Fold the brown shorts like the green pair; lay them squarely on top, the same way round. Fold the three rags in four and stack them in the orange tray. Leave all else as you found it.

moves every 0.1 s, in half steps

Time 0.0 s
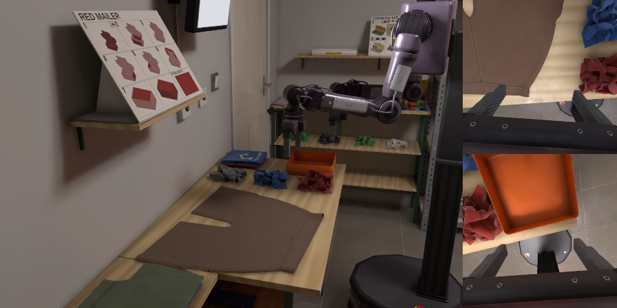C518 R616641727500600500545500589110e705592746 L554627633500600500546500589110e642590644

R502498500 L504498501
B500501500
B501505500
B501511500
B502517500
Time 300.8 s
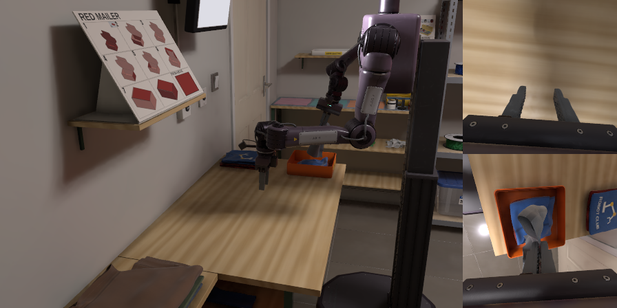C518 R600631734471595509409470528003e666535783 L526656620495600502530500595045e608602605

hold
hold
hold
hold
hold
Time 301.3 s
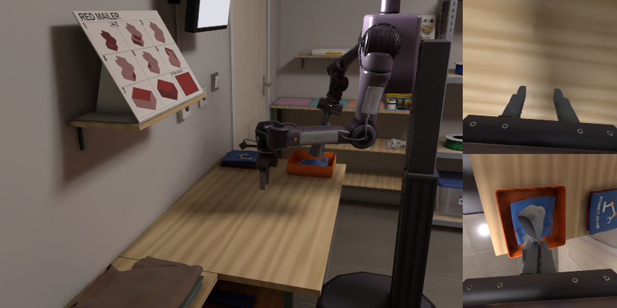C518 R601631734471595509409470528003e666535783 L526656620495600502530500595045e608602605

hold
hold
hold
hold
hold
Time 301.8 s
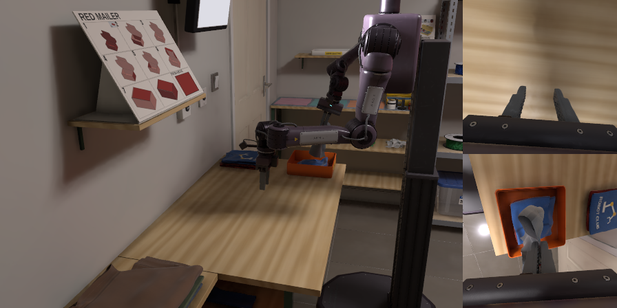C518 R601631734471595509409469528003e666535783 L526656620495600502530500595045e608602605

hold
hold
hold
hold
R503506497
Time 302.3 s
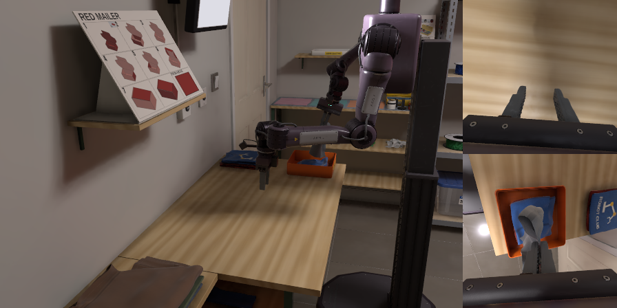C518 R601631734471595509409469528003e666535783 L526656620495600502530500595045e608602605

R503514497
R502524499
R499532498
R497538497
R494540499499500498500
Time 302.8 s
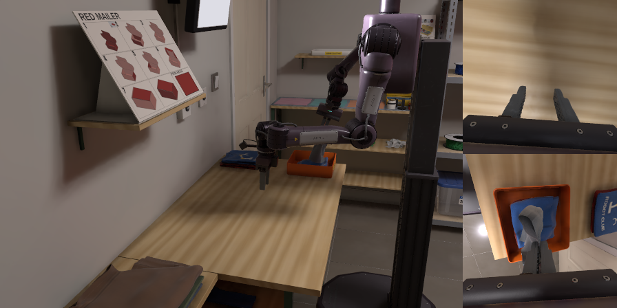C518 R600639734471595509409470528003e664538783 L526656620495600502530500595045e608602605

R487540503499500496500
R477540506499500496500
R472538507498500494500
R472536507498500494500
R472536507498500494500
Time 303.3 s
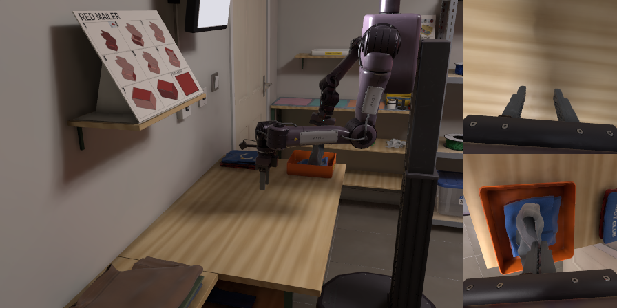C518 R595649735475597507408474529003e655545782 L526656620495600502530500595045e608602605

R472536507498500494500
R471534509499500493500
R471532509499500493500
R469532507498500494500
R469534507498500494500e456518487
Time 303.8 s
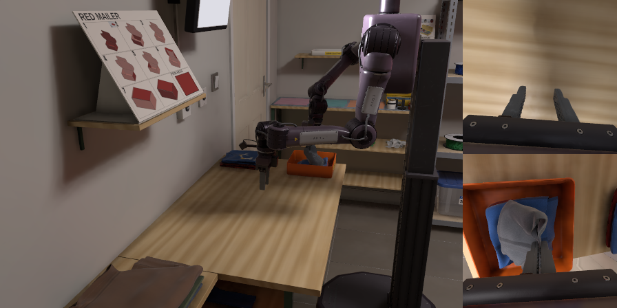C518 R585660738482598505406482529003e645551780 L526656620495600502530500595045e608602605

R471534509499500493500
R472532507499500493500
R477528506498500494500
R478524505498500494500
R481520505499500496500
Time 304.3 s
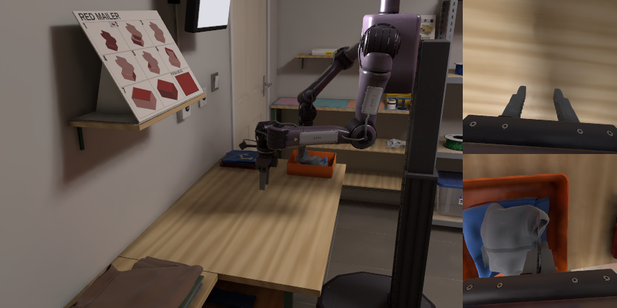C518 R578669741488599503405488529003e635556776 L526656620495600502530500595045e609602605

R485516504500500497500
R490512503500500497500
R493508501
R497504500499500498500
hold
